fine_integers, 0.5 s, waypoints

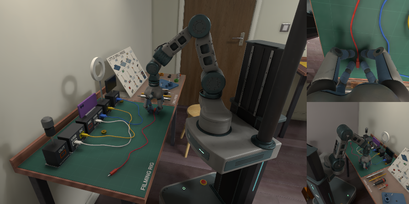R 241 -314 821, -2 -4 -100, 29 -96 3, 31, tips 0 -25 158, 25 0 158, 0 25 157, -26 0 157. Base. Camera 551 588 1361, -29 -84 -46, -95 32 0
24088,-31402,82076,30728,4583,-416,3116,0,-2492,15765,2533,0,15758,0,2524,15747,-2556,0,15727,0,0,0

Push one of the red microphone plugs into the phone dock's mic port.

24135,-31384,81961,30711,4571,-402,709,0,-1139,15629,1109,0,15584,0,1079,15579,-1232,0,15563,-1,-1,-1
